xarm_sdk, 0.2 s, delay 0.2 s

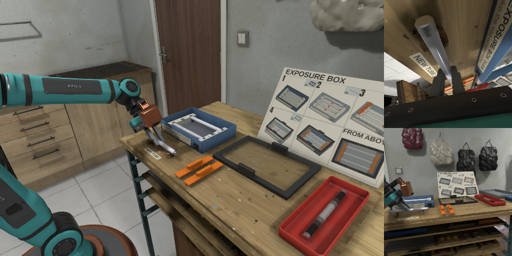R 372 -301 49, -14 -59 -79, 85 -48 20, 15. Base. Camera -295 -733 498, 82 35 -46, 37 -93 -6
arm.set_servo_cartesian([372.3, -300.7, 48.6, 165.5, 34.9, 52.3])
arm.set_gripper_position(113)
base.move(0.0, 0.0, 0.0)

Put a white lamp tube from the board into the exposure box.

arm.set_servo_cartesian([372.0, -300.8, 61.9, 165.5, 34.9, 52.2])
arm.set_gripper_position(0)
